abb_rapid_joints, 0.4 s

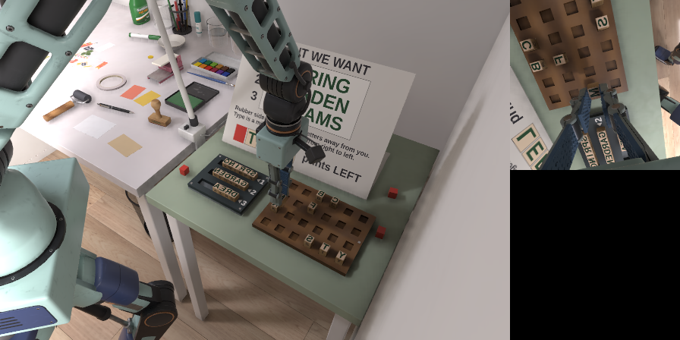R joints 1 41 23 110 -28 34 -94, 472 135 79, 0 -1 -100, -71 -70 0, 17. Torso joints 354. Base. Camera 316 -364 673, 14 69 -71, 98 -21 -1
MoveAbsJ [1.2,40.8,23.1,110.3,-28.0,34.4,-94.0], vmax, fine, tool0;
g_MoveTo 17.0;
Set_torso [354.2];
Set_base [0.0,0.0,0.0];

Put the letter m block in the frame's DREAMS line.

MoveAbsJ [-8.2,36.3,22.5,119.3,-28.3,29.7,-82.7], vmax, fine, tool0;
g_MoveTo 0.2;
Set_base [-0.1,0.1,0.0];
